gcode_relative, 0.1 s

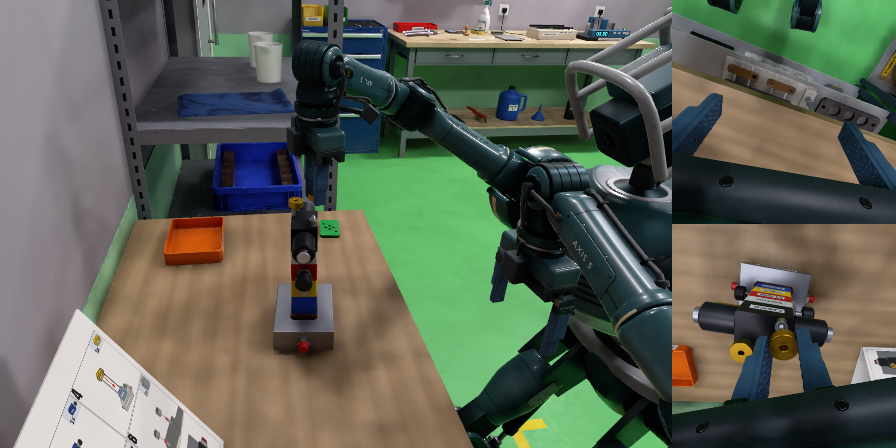R 528 -168 294, 0 0 -100, -13 99 0, 24. L 290 94 188, 0 0 -100, 0 100 0, 110. Base. Camera 734 556 646, -28 -83 -48, -95 30 3

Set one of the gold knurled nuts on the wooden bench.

T1 G91 G1 X-13.0 Y5.8 Z5.5 A0.0 B-0.1 C-3.1 S0.0
